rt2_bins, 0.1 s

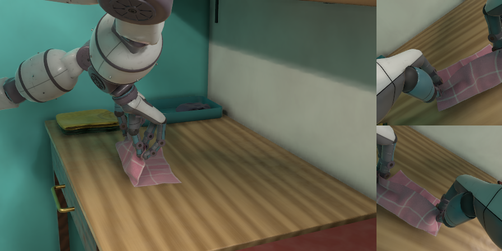R 541 19 89, -13 9 -99, 99 8 -12, 0, tips 17 54 152, 30 60 154, 5 66 155. L 539 201 87, -11 -7 -99, -99 2 11, 0, tips 19 -52 153, 29 -63 154, 9 -65 156. Base. Camera 288 -1158 543, 30 91 -30, 95 -31 1

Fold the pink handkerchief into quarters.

0 135 127 124 127 139 125 254 128 128 128 128 128 128 128 128 128 136 127 124 129 139 127 255 128 128 128 128 128 128 128 128 128 128 128 128
